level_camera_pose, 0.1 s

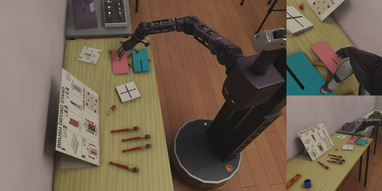R -26 1181 1039, 2 100 3, -94 3 -35, 81, tips 13 -17 100, 18 96 100, 3 97 102, -11 97 98, -24 94 81. Base. Camera 1240, 4 84 53, 100 -5 0
R494795510502600503406503465081t500500500i500500500m500500500r500500500l500500500 B500500500

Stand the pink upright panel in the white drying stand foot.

R493795509502600503406503465081i500500501r500500499l500501500 B534517474
